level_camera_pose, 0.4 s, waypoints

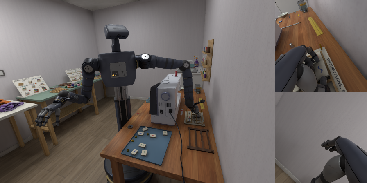R -528 377 674, -5 85 -53, -7 -53 -85, 96, tips 15 -12 123, 21 106 124, 4 106 125, -13 107 122, -28 104 102. L 527 621 1105, 39 92 -7, -36 8 -93, 25, tips 17 -20 106, 16 -74 107, 6 -45 63, -10 -42 56, -22 -42 51. Base. Camera 644, -2 30 95, 100 7 0
R368594418495585447493447415096t500500500i500500500m500500500r500500500l500500500 L632655526539592493464508407025t500500500i500500500m500500500r500500500l500500500 B500500500

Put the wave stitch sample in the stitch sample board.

L631657526538592493464508407009t500493498i501507498l501501501
